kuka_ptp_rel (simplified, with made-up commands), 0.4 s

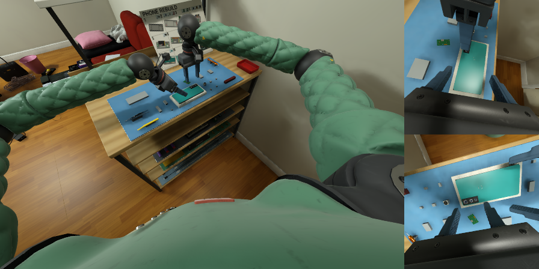R joints 78 38 -75 105 -98 100 41, 761 -120 86, -1 0 -100, -41 91 0, 55. L joints 73 40 -78 120 69 -58 14, 696 -42 77, 26 -59 -76, -91 -41 0, 87. Torso joints 579. Base. Camera 133 -17 506, 53 -13 -83, -24 -97 0

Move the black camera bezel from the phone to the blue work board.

R: PTP_REL {A1 -1.63, A2 0.24, A3 -0.87, A4 -0.03, A5 -1.68, A6 -1.59, A7 -0.36}
L: PTP_REL {A1 -2.22, A2 -0.52, A3 -1.23, A4 -0.87, A5 -3.46, A6 2.58, A7 0.58}
